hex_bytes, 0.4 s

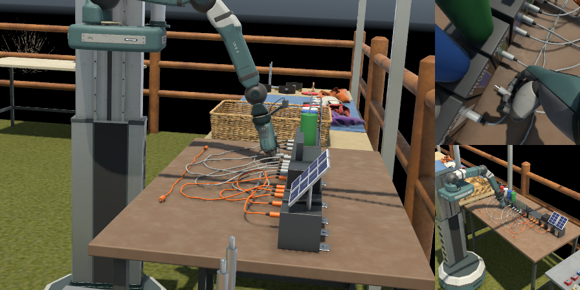R 231 482 2121, 44 72 53, -12 63 -76, 0, tips 18 39 105, 19 59 107, 6 45 63. Base. Camera 498, 1 21 98, 100 -4 0

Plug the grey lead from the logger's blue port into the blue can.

8907E779379D5B97B3FFF800800800800800800800800800800800800
